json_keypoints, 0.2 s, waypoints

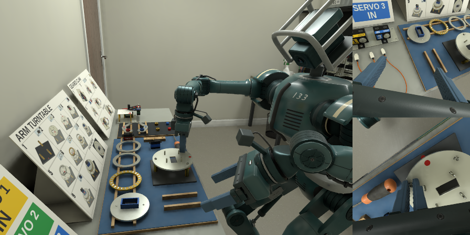R 481 -46 79, 0 0 -100, 34 94 0, 8. L 490 309 170, 66 -39 -64, -51 -86 -1, 91. Base. Camera 650 692 495, -17 -92 -36, -98 17 3
{"right": {"points": [481.2, -46.5, 199.1, 476.7, -59.5, 79.1, 486.1, -33.4, 79.1]}, "left": {"points": [410.3, 355.7, 247.3, 461.3, 261.6, 169.6, 517.9, 357.2, 170.4]}, "base": [0.0, 0.0, 0.000]}

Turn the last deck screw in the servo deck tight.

{"right": {"points": [481.1, -46.7, 199.2, 474.1, -53.4, 79.2, 488.9, -40.0, 79.3]}, "left": {"points": [410.5, 355.5, 247.2, 461.5, 261.4, 169.4, 518.1, 357.0, 170.3]}, "base": [0.1, 0.1, 0.000]}
